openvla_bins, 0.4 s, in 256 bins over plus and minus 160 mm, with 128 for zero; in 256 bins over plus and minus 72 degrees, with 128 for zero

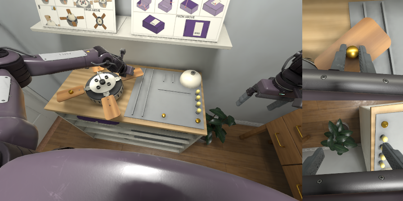R 420 18 471, 0 55 84, -98 -15 10, 110. L -138 -188 772, 20 -5 98, 94 28 -18, 23. Base. Head 10 57. Camera 1497, 0 -54 -84

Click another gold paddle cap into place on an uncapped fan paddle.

128 127 129 128 128 128 255 128 120 119 128 128 128 0 128 128 128 128 128
